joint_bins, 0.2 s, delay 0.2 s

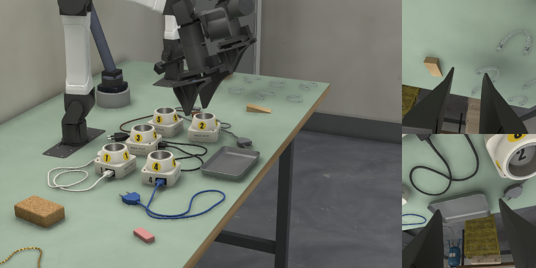R joints 18 2 105 57 102 24, 363 -223 110, 33 -12 -94, 16 99 -7, 75. L joints 29 -7 118 51 99 30, 305 168 92, 35 -2 -94, -3 100 -3, 38. Camera 977 -1634 659, -36 85 -37, 92 39 0

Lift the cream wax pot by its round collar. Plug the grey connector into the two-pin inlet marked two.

154 118 145 114 153 155 255 172 129 136 124 158 171 120
